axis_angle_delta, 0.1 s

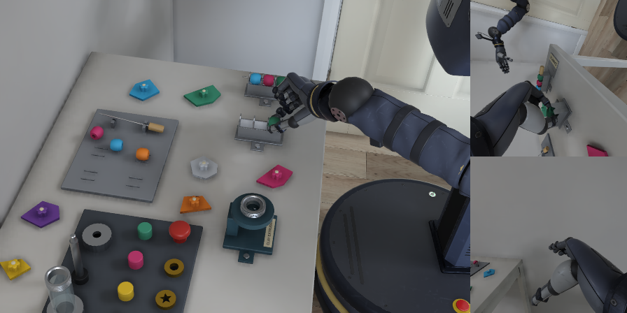R 544 -223 168, 47 63 -62, 88 -26 40, 96, tips 15 -12 123, 21 106 124, 4 106 125, -13 107 122, -28 104 102. L 455 231 42, 65 -10 -75, 15 99 0, 8, tips 16 -30 124, 16 -60 126, 6 -45 63, -10 -43 56, -22 -42 51. Camera 559 1165 866, -2 -71 -70, -100 -1 5

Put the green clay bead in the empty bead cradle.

right position: 0.0 0.0 0.0; rotation: 0.10 -0.16 -0.98 0.2
left position: 0.0 0.0 -0.5; rotation: 0.32 -0.84 -0.44 0.2; gripper: 0.0; thumb: 0.2 -1.8 -0.6; index: 0.3 1.8 -0.6; middle: 0.0 0.0 0.0; ring: 0.0 0.0 0.0; little: 0.0 0.0 0.0
